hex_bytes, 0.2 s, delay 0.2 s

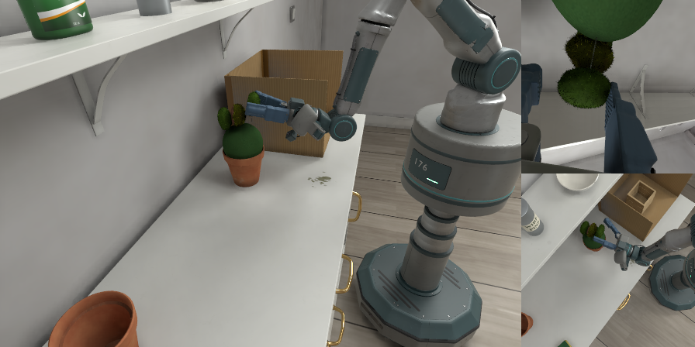R -45 309 774, -97 -25 -1, 1 -2 -100, 90. Camera 563, -3 56 83, 100 6 0

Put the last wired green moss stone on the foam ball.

71380B815800800800016
